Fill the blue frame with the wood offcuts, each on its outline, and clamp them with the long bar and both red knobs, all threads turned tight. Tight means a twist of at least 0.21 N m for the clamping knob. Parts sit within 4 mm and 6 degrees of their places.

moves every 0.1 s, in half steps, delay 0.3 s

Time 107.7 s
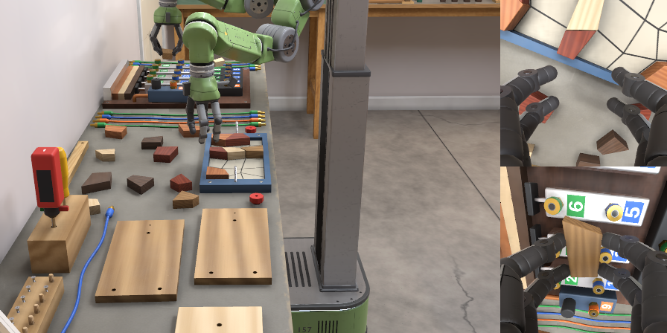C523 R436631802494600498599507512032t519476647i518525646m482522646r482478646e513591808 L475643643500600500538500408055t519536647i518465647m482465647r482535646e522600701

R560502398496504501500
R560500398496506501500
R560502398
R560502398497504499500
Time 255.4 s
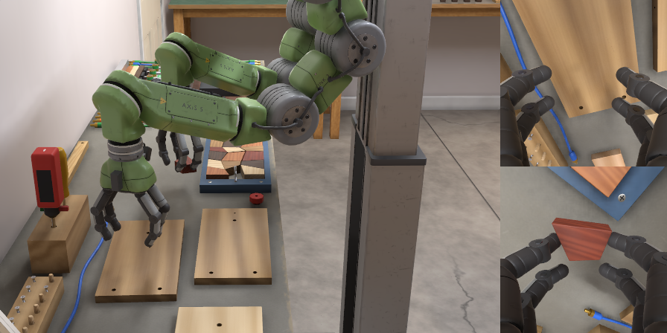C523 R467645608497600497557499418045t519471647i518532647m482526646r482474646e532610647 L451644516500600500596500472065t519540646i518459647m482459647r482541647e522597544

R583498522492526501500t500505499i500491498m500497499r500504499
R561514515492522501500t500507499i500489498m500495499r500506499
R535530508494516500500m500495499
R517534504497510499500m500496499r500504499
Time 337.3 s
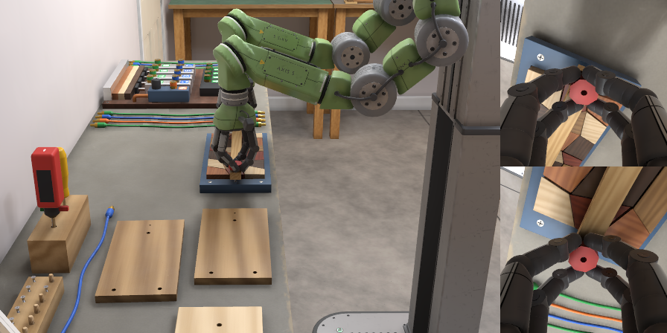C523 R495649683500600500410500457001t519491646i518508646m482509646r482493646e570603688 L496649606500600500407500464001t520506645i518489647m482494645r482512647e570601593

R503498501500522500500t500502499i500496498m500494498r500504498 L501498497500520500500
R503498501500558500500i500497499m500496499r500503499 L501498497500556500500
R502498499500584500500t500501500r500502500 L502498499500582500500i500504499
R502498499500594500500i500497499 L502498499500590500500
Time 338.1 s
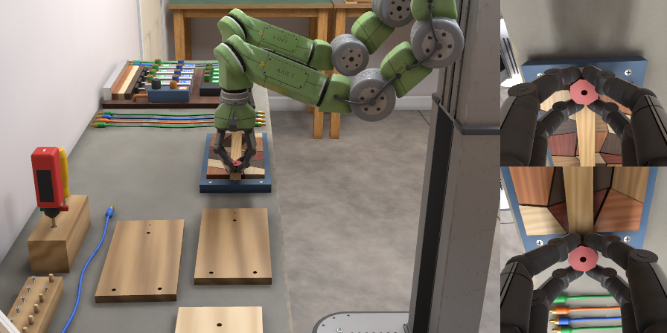C523 R494649683500600500402500518002t519489647i518508646m482509647r482493646e569606688 L496649606500600500402500520001t521505645i518488648m482495645r482512647e570604594

hold
Rm500497499
Rt500502500m500496499
Rt500501500m500498499
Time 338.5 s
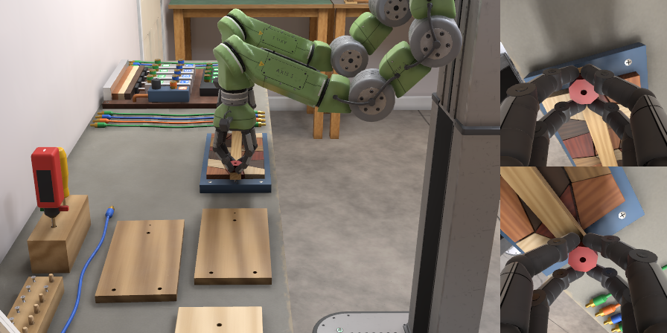C523 R494649683500600500418500557002t519489646i518507646m482509647r482493646e569606688 L496649607500600500404500529001t521504645i518487648m482496645r482512647e570603594

R502496499t500501500i500501500m500499500r500500499
R502492499t500499500m500501500r500499500
R502484499t500498500i500502500m500502500r500498500
R502476499500476500500t500497500i500503500m500503500r500497500
R502470499501430502500t500497500i500504500m500503500r500496500 L501496497
R502472499501400502500t500493499i500510499m500509499r500489499
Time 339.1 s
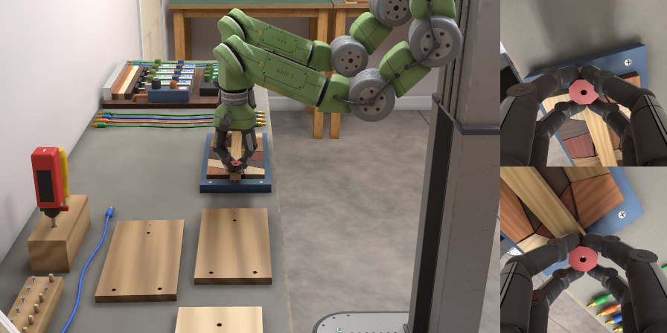C523 R495648683500600500416500555005t519487647i518509646m482511647r482493646e569606688 L496649607500600500404500529001t521504645i518487648m482496645r482512646e570603594

R504490499500388500500t500494500m500507500r500490500
R502498499500386500500t500497500i500507500m500505500r500492501
R502500499500386500500r500497501
R500500500502386499500
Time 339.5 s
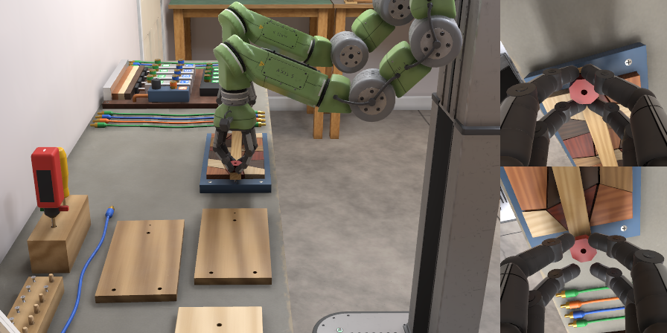C523 R495644683500600500400500494019t519481646i518517646m482518647r482484646e569602688 L496649607500600500404500529001t522505645i518488648m482496645r482512646e570603594

R501500497500386500500
R501498497500384500500
R502498499500386500500
R502502499500386500500e504478500 Le498502501
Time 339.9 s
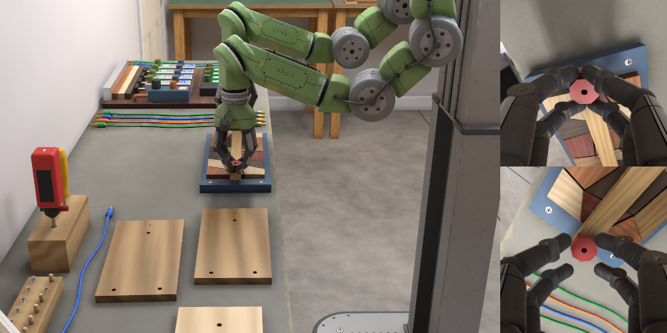C523 R495644683500600500439500421022t519481647i518519646m482519647r482480647e570599688 L496649607500600500404500529001t522505645i518488648m482496645r482512646e570603594

R502506499501384502500
R502512499501410502500
R502522499500458500500
R502520499500490500500
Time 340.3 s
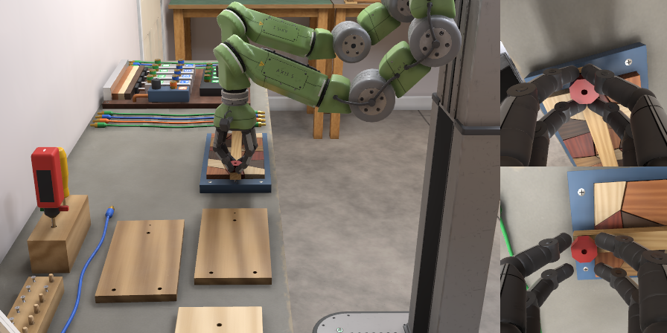C523 R495645683500600500521500402022t519481647i518519646m482519647r482480647e571595688 L496649607500600500404500529001t522505645i518487648m482496645r482512646e570604594

hold
R501500497
hold
hold
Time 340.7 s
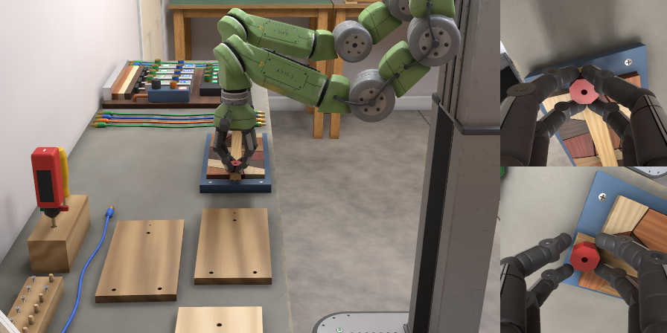C523 R495649684500600500539500408022t519481647i518519646m482519647r482480647e571596688 L496649607500600500404500529001t522505645i518487648m482496645r482512646e570604594

hold
Rt500503500i500498501m500497500r500503500
Rt500505500i500496501m500494500r500505500
Rt500505500r500505500
Rt500505500i500494500m500494500r500505500
Rt500505500i500494500m500495500r500505500
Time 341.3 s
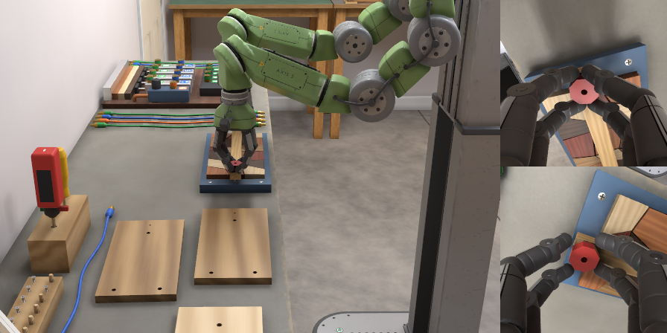C523 R495649683500600500538500408019t519484647i518518647m482517647r482483647e571596688 L496649607500600500404500529001t522505645i518487648m482496645r482512646e570604594

Rt500502500i500496499m500496499r500503499
Rt500505498i500491497m500490497r500509497
Rt500508496i500487494m500486494r500513494
R502498499500506500500
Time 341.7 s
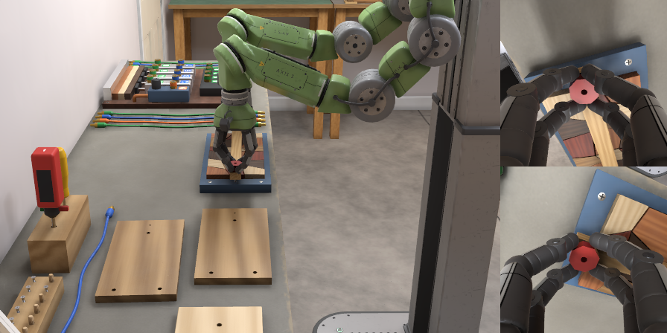C523 R495649683500600500538500408008t519489647i518513647m482512647r482487647e571596688 L496649607500600500404500529001t522505645i518488648m482496645r482512646e570604594

R500498500500538500500r500511496
R500498500500572500500t499507497i500489495m500487494r500512495
R500496500500590500500t499508497i500488495m500485493r500512495
R500496500500588500500t499509496m500484492
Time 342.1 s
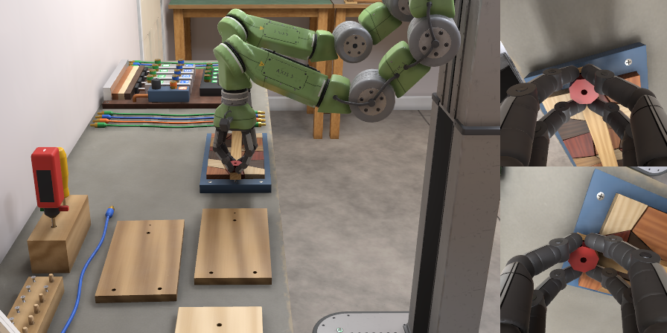C523 R495649683500600500527500404001t519492645i518508645m482509646r482492645e571597688 L496649607500600500404500529001t522505645i518487648m482496645r482512646e570604594

R500496500500556500500
R500496500500522500500t500508497i500492496m500486494r500508497
Rt500507497i500493497m500487494r500506497
Ri500494498m500488495r500505498
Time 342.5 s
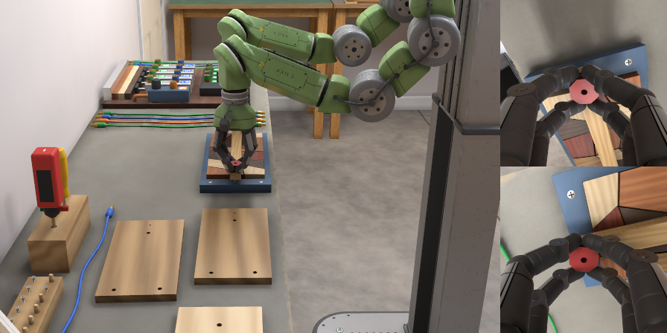C523 R495649683500600500472500404000t519491645i518506645m482510646r482494645e570599688 L496649607500600500404500529001t522505645i518488648m482496645r482512646e570604594

Rt499505498i500496498m500491496r500504498 Lt498504501i500505498m500495501r500499500
Rt500502499i500499499m500497499r500501499 Lt498507501i500501498m500491501r500502500
Rt500499500i500500499m500501500r500499500 Lt497514502i500494499m500485502r500508500
Rt500499500i500501500m500501500 Lt497518502i500489499m500481502r500511500
Rt500498500i500502500m500501500r500498500 Lt498517501m500484501r500510500
Rt500498500i500503500m500502500r500497500 Lt499508500m500491500r500506500
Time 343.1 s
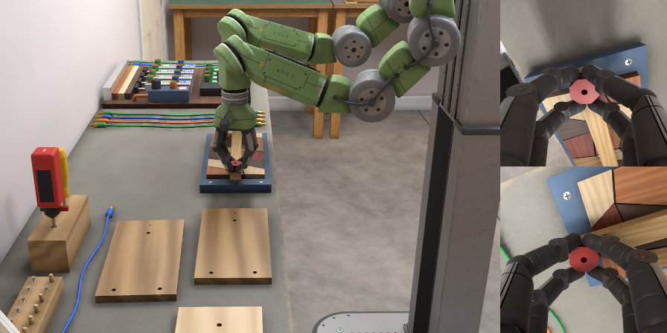C523 R495649683500600499472500404001t519490646i518507645m482511647r482493645e570599688 L496649606500600500404500529006t521509645i518487647m482491645r482515646e570604594

R502496499501504502500t500494500i500508501m500506500r500492501 Lt499502500m500496500
Rt499486500i500518501m500513499r500482501 Lm500499500
R500496500t499489501i500522502m500512500r500478502
Ri500524502m500507500r500477502
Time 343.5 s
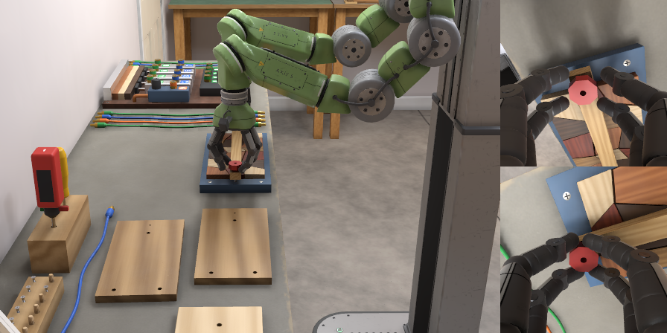C523 R495649683500600500472500404004t519487646i518507644m482514647r482493644e571599688 L496649606500600500404500529032t519524647i518477647m482476646r482524647e570604594

Ri500508501r500493501
Ri500499500r500502500
Ri500495500r500505500
R504492500 L502492499
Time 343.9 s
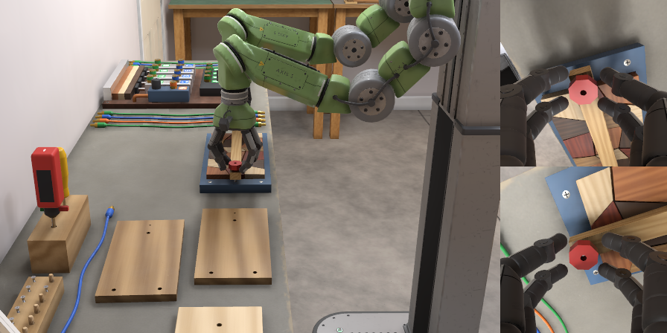C523 R494648683499600500471500404037t518476647i518529646m482524646r482471646e571599688 L496649606500600500404500529031t518524647i518476647m482476646r482524647e570604594

R504480500 L502480499
R502460499 L503460501
R502442499 L503442501
R502428499 L502428499
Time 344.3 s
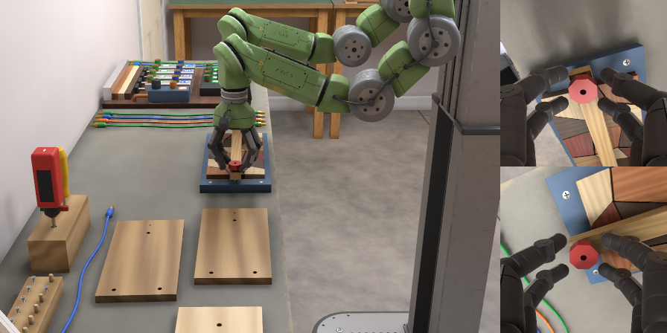C523 R495646683500600500471500404033t518476647i518525646m482524646r482475646e571598688 L496646606500600500404500529031t518524647i518476647m482476646r482524647e569603594

R502424499 L502424499
R502434499 L502434499
R503454501 L502452499
R500474500 L502474499
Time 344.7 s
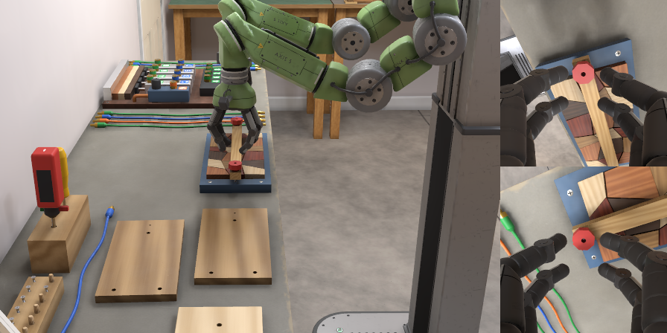C523 R494631683499600500471500404033t518476647i518525646m482524646r482476646e569592688 L496631606500600500404500529031t518524647i518476647m482476646r482524647e568596594

hold
R502500499
Re502482499 Le506480500
hold
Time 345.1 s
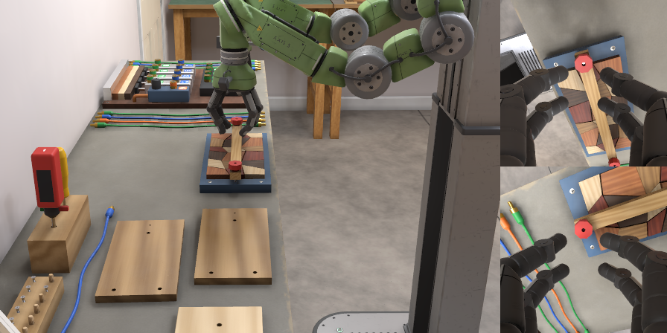C523 R494626683499600500471500404033t518476647i518525646m482524646r482476646e568588688 L496626606500600500404500529031t518524647i518476647m482476646r482524647e567591594

R504498500500500500500
hold
L503502501500492500500t500497500i500503500m500502500r500497500
Re498502501 L501518502500450500500t500498499i500503499e506494500
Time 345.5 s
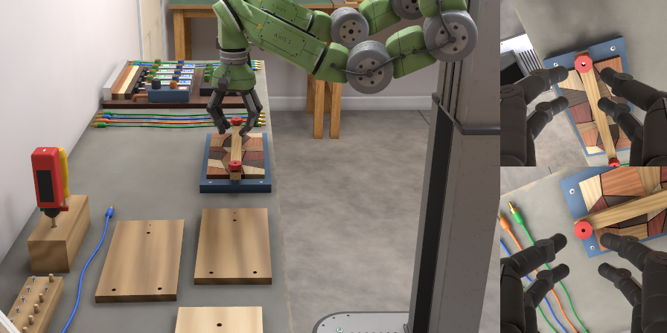C523 R495626683500600500471500404033t518476647i518525646m482524646r482476646e568587688 L496626606500600500404500529031t518524647i518476647m482476646r482524647e568588594

L500538500500406500500t500494498i500509497m500508498r500492498
L502556499501386502500t500498500i500502500m500503500r500498500
L504566499501382502500t500497500i500505499m500504499r500495499
R502498499 L504560499500382500500t500501501i500498501m500499501r500501501
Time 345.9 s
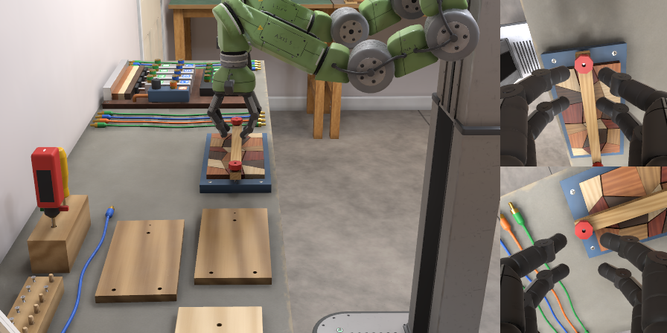C523 R495626683500600500471500404033t518476647i518525646m482524646r482476646e568587688 L495630606500600500400500493025t518521646i518480646m482478646r482521646e569587594

L502546499500390500500i500498501
L502534499499432503500
L503526501499476503500
L503522501500496500500
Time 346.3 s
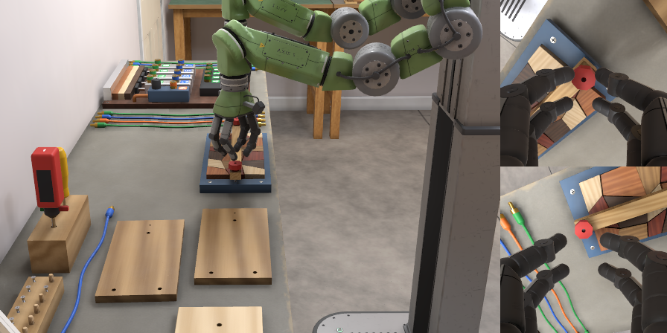C523 R495626683500600500471500404033t518476647i518525646m482524646r482476646e568587688 L496644606500600500446500416023t518520646i518481646m482480646r482519646e571589593

L502518499
L502510499
hold
hold
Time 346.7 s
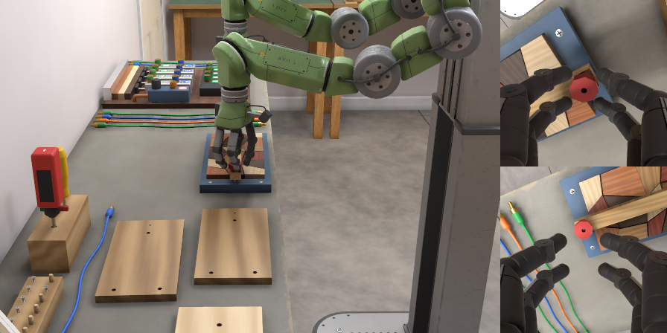C523 R494626683500600500471500404033t518476647i518525646m482524646r482476646e568587688 L496649606500600500450500414023t518520646i518480647m482480646r482519646e571591593

hold
Lt500496500i500505500m500504500r500495500
hold
Lt500496500i500505500m500505500r500495500
Lt500496500i500505500m500505500r500495500
Lt500496500i500505500m500504500r500495500
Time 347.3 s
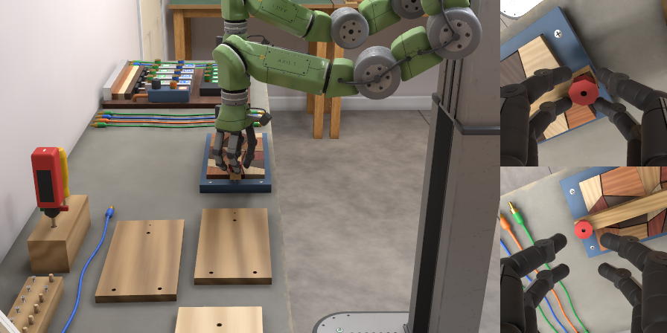C523 R495626683500600500471500404033t518476647i518525646m482524646r482476646e568587688 L496649606500600500449500414020t518518646i518482647m482481646r482518647e572591593

Lt500496500m500505500
Lt500498499i500504498m500503499r500496498
Lt500494498i500510496m500509497r500490496
Lt500491496i500514494m500512495r500486494
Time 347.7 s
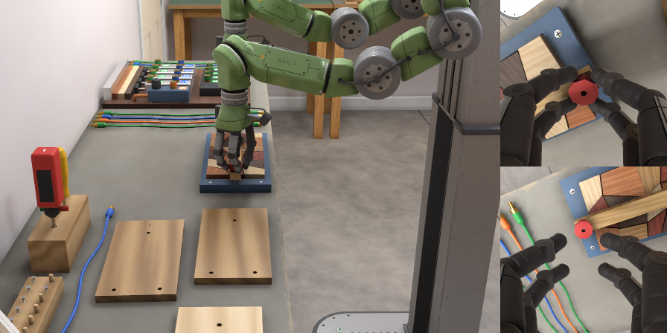C523 R494626683500600500471500404033t518476647i518525646m482524646r482476646e568587688 L496649606500600500449500414010t518513647i518487647m482487646r482513647e572591593

Lt500492497r500488495
L502498499500518500500
L502498499501546502500r500490496
L502498499501566502500
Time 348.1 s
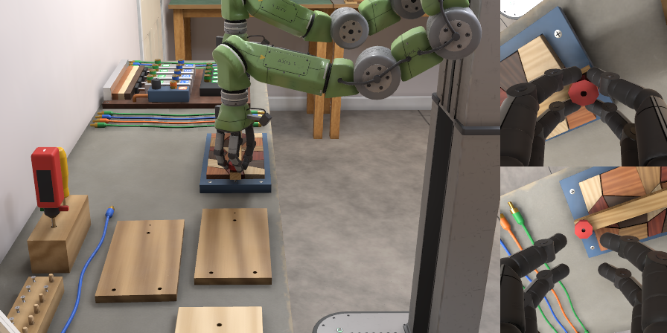C523 R494626683500600500471500404033t518476647i518525646m482524646r482476646e568587688 L496649606500600500449500414003t518510645i518491646m482491645r482509646e572591593

L502496499500574500500t499494498i500512495m500509496r500488495
L502496499500560500500t499495498i500514494m500509496r500486494
L502496499500530500500
Lt498500500i500513495m500503498r500488495
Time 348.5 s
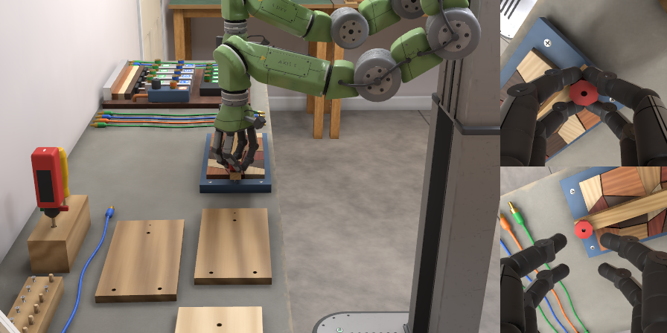C523 R494626683500600500471500404033t518476647i518525646m482524646r482476646e568587688 L496649607500600500415500447000t521504644i518489646m482497644r482510646e572593593

Lt497502501i500511497m500499500r500491497
Lt497503501i500508497m500498501r500493498
Lt499504501i500507497m500496501r500495498
Lt499509502i500501499m500491502r500501499
Lt498514502i500493500m500485503r500509500
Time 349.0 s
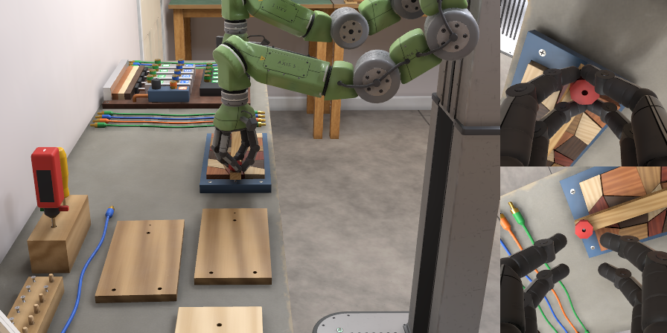C523 R495626683500600500471500404033t518476647i518525646m482524646r482476646e568587688 L496649607500600500412500453001t522505644i518488647m482497644r482510647e572593593

Lt498515502i500491500m500483503r500511500
Lt498512502i500491500m500483503r500511501
Lt498505501i500495500m500492501r500505501
Lt498501500i500498500m500497500r500502500
hold
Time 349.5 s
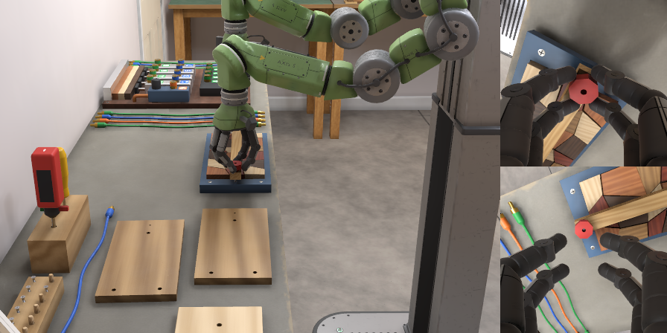C523 R494626683500600500471500404033t518476647i518525646m482524646r482476646e568587688 L496649606500600500411500454021t520519646i518482647m482483646r482518646e571593593

Lm500501500
hold
hold
R502500489500488500500t500504499i500496500m500496500r500504500 L502490499t500503500i500498500m500497500r500503500
R503500475500476500500 L502480499
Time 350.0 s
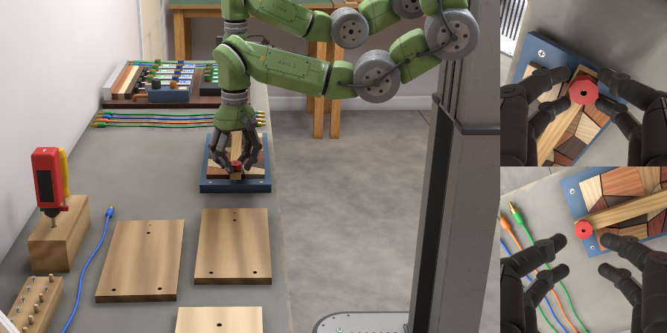C523 R494626683500600500471500404033t518476647i518525646m482524646r482476646e568587688 L496649606500600500411500454027t518521646i518478647m482479647r482521647e571593593

R503502456500464500500t500501500i500500501m500499500r500501500 L502464499i500498500r500502500
R503504439500456500500t500504499i500495499m500495499r500505499 L504454499
R504506419500452500500t500501500i500498500m500499500r500501500 L502450495500498500500
R505508402500452500500t500503499i500494498m500495499r500505499 L504454483500494500500
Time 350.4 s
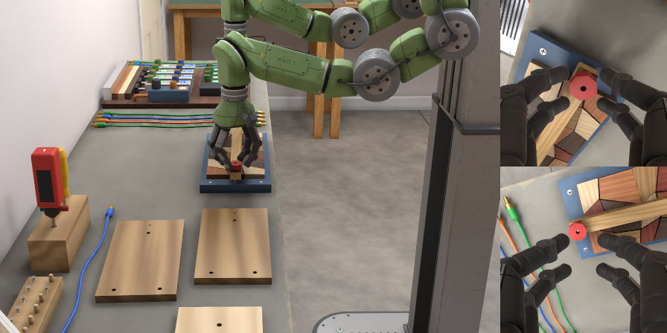C523 R494627676500600500491500400027t518479646i518522647m482521646r482478646e568587687 L496643606500600500411500454031t518524646i518477647m482476647r482524647e571591593

R503506390498452501500t500499501i500500501m500501501r500500501 L513462450500490500500
R503508383498452501500r500499501 L519470416500488500500
R504508381498452501500i500502501 L523480397499488498500
R505508383498452501500 L523490393499488498500
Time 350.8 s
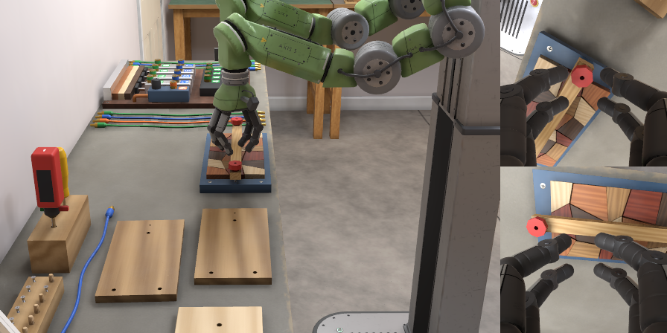C523 R495629655500600500527500404022t518481646i518519646m482518646r482481646e565587681 L497634599499600500414500449032t518524646i518476647m482476647r482524647e572587592

R505508383498454501500 L522494393500488500500
R503510385498454501500 L522496393498488501500e503510484
R504518392498452501500e476482447 L524496395497488499500e498512484
R502526405498454501500e480478452 L522494395497488499500
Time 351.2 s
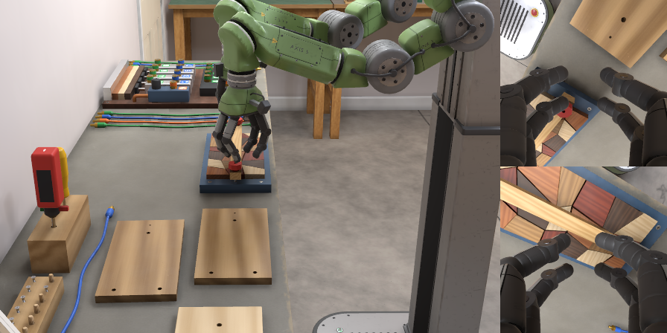C523 R495631632500600501555500417024t518480647i518520647m482520647r482480647e559586671 L501632579500600501418500442032t518524646i518476647m482476647r482524647e576587588

R502530426496464501500 L521494402498488501500
R502534450496476501500 L522496410498490501500
R501526470498488501500 L519494426497488499500
R501518485 L515494443497488499500
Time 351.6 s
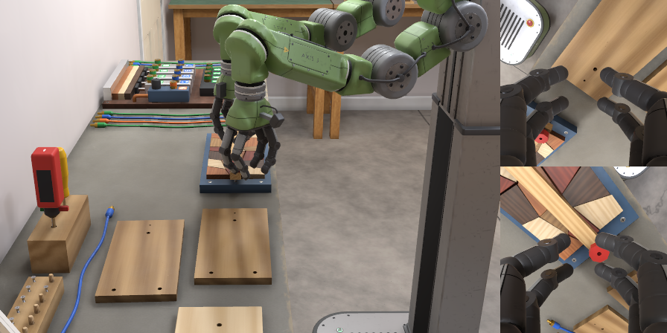C523 R496636611501600501579500439024t518480647i518520647m482520647r482480647e554583660 L505631556499600501424500435032t518524646i518476647m482476647r482524647e575588584

R502508495 L509496462498492501500
R503502501 L507498478498494501500
L503496490
L502498499
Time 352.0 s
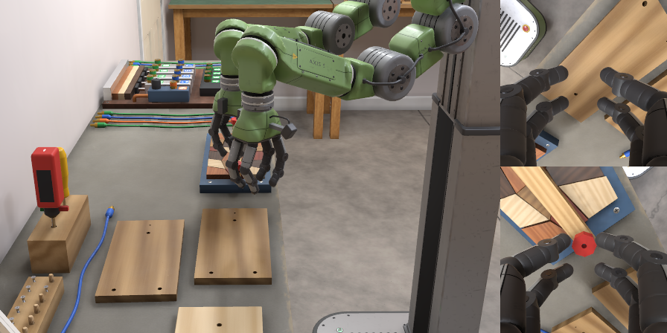C523 R496641606501600501582500443024t518480647i518520647m482520647r482480647e553584657 L508631542500600501429500429032t518524646i518476647m482476647r482524647e573588580

hold
hold
hold
hold
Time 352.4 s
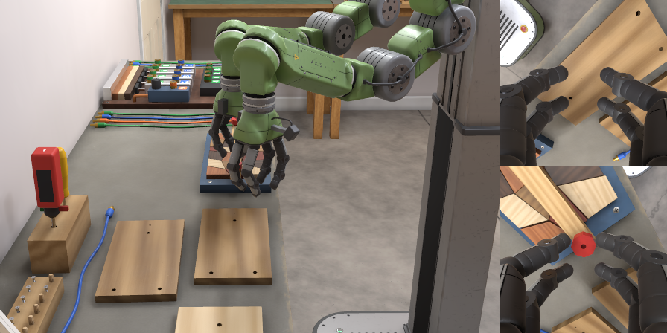C523 R496641606500600500582500443024t518480647i518520647m482520647r482480647e553584658 L508631541500600500430500428032t518524646i518476647m482476647r482524647e572588580

R501498504 L501498504
L502498506
hold
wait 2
R503510501498498501500
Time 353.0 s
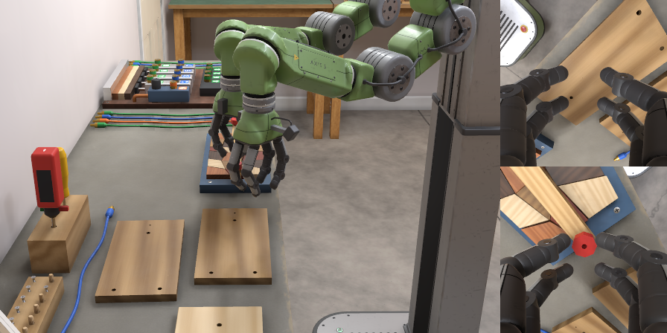C523 R496641606500600500582500443024t518480647i518520647m482520647r482480647e553584658 L509631541500600500430500428032t518524646i518476647m482476647r482524647e572588580

R502522499498496501500
R501528502
R501526502
R503522501
R503516501
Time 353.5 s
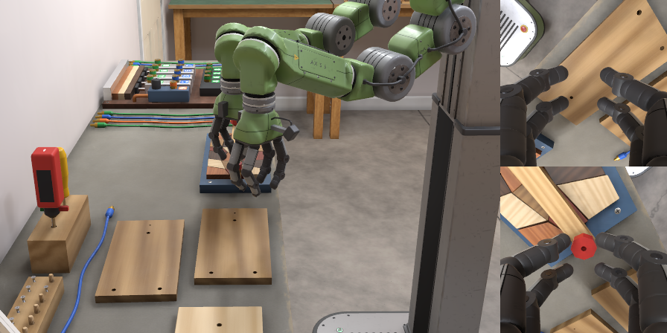C523 R496644606500600500583500444024t518480647i518520647m482520647r482480647e553586658 L509631541500600500430500428032t518524646i518476647m482476647r482524647e572588580

hold
hold
hold
hold
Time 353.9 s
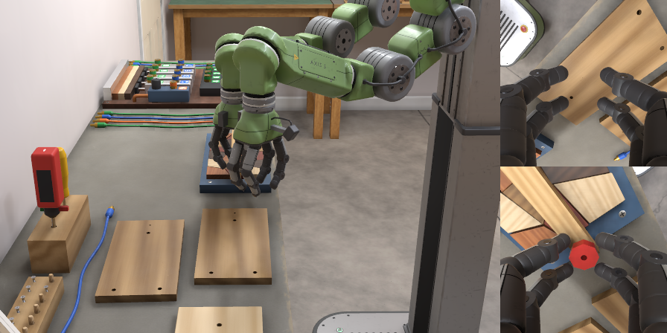C523 R496649606500600500583500444024t518480647i518520647m482520647r482480647e553587658 L508631541500600500430500428032t518524646i518476647m482476647r482524647e572588580

R501500502t500506500i500495500m500495500r500505500
hold
Rt500506500i500495500m500495500r500506500
Rt500506500i500495500m500494500r500506500
Rt500503500i500499500m500497500r500503500
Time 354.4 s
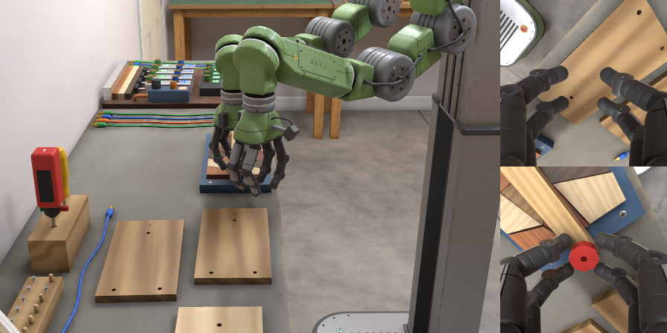C523 R495649606500600500583500444017t518484647i518517647m482517647r482483647e553587658 L508631541500600500430500428032t518524646i518476647m482476647r482524647e572588580

Rt500505498i500493498m500493498r500506498
Rt500509496i500487495m500488495r500511495
Rt500509496i500486495m500487495r500512495
R503498501501516502500
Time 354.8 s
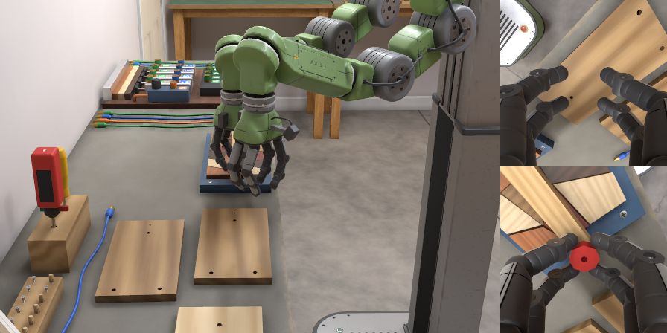C523 R495649606500600500583500444010t518488647i518514647m482512647r482488647e553587658 L509631541500600500430500428032t518524646i518476647m482476647r482524647e572588580

R501496502501546502500m500491496
R501496502500568500500
R501496502500574500500t499508497i500490496m500490495r500509496
R501496502500558500500m500487494
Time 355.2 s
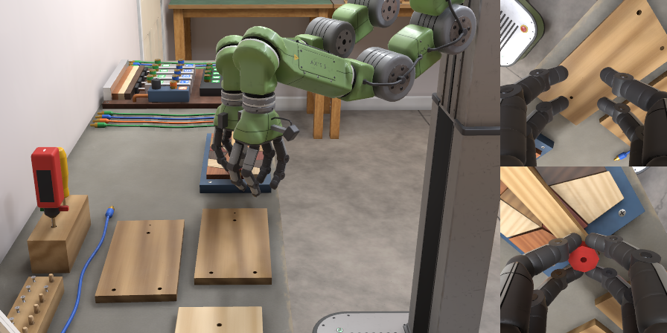C523 R496649606500600500574500432002t519491646i518509645m482508645r482493645e553588658 L508631541500600500430500428032t518524646i518476647m482476647r482524647e572588580

R501496502498530501500t500510496i500491496m500486494
R501496502498512501500t500509496i500493497m500488495r500506497
Rt500508497i500495498m500489496r500505498
Ri500496498m500490496r500504498
